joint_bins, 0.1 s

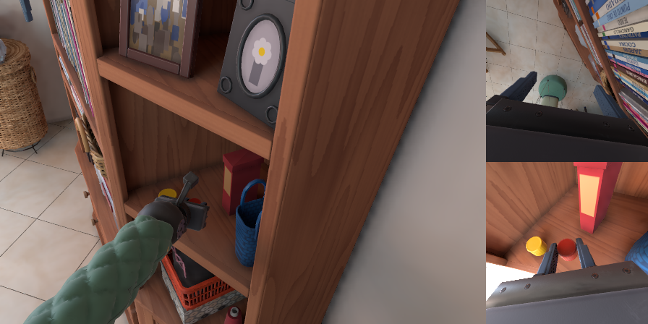R joints 57 121 -73 120 97 -16 1, 522 -762 89, 82 0 -57, 1 -100 0, 35. L joints 118 14 -97 73 -64 98 -120, 828 -81 342, 0 0 -100, 0 -100 0, 110. Torso joints 610. Camera -59 -995 754, 75 16 -64, 27 -96 7

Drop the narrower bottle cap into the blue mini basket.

133 131 130 129 99 120 164 67 128 128 128 128 128 128 128 255 128
